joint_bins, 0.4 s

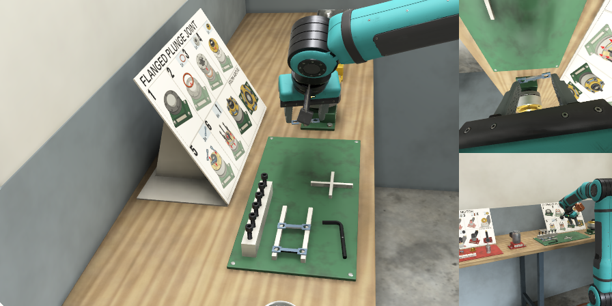R joints 19 2 106 -33 61 78, 646 -310 911, 7 -53 -85, 99 13 0, 57. Camera 655 687 1427, 13 -85 -51, -99 -11 -8

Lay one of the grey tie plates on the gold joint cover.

158 134 111 144 113 71 125
